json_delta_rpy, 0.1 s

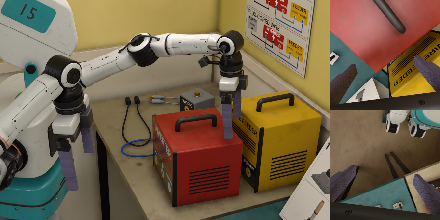R 285 -249 329, 4 10 -99, -2 99 10, 128. L 622 175 242, 9 -1 -100, 12 99 0, 128. Base. Camera 676 -1291 1066, -16 87 -47, 98 18 0

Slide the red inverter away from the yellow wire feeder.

{"left": {"position": {"x": 2.4, "y": -1.5, "z": -9.3}, "rotation": {"roll": 0.2, "pitch": 1.3, "yaw": 0.3}}}
